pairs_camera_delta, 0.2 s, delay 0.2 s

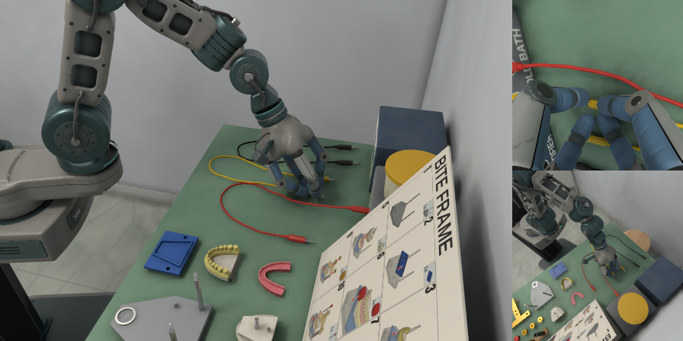R 106 31 893, 45 80 39, -28 -29 92, 20, tips 0 -26 158, 13 0 158, 0 12 158, -18 0 157. Base. Camera 607, -2 -78 -62

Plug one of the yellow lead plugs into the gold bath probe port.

position x=+0 y=-15 z=-15 rotation rx=+0.9 ry=-0.8 rz=-1.4 grip=-15 thumb thumb_x=+0 thumb_y=+0 thumb_z=+0 index index_x=-6 index_y=+0 index_z=-3 middle middle_x=+0 middle_y=-6 middle_z=-3 ring ring_x=+0 ring_y=+0 ring_z=+0 | base forward=+0 left=+0 turn_left=+0.0
